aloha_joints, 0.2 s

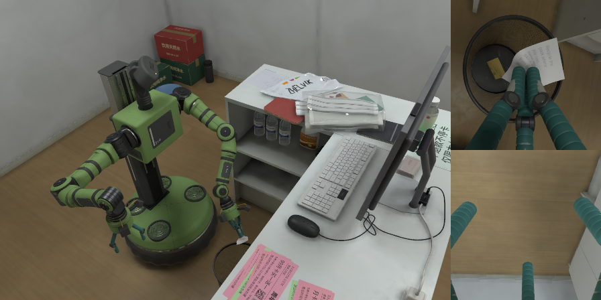R joints 109 84 -89 95 -86 109 -113, 390 -484 781, 0 0 -100, 82 57 0, 102. L joints 73 2 -124 68 30 -40 -17, 585 -52 447, 62 -22 -76, 54 -58 61, 3. Torso joints 438. Camera 1183 -849 1858, -47 58 -66, 81 58 -7
[1.279, 0.029, -2.171, 1.193, 0.517, -0.695, -0.292, 0.03, 1.901, 1.465, -1.558, 1.659, -1.503, 1.904, -1.969, 1.00, 0.438]

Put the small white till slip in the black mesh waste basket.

[1.082, -0.121, -2.186, 0.820, 0.382, -0.521, -0.339, 0.00, 1.905, 1.462, -1.555, 1.656, -1.501, 1.910, -1.969, 1.00, 0.437]
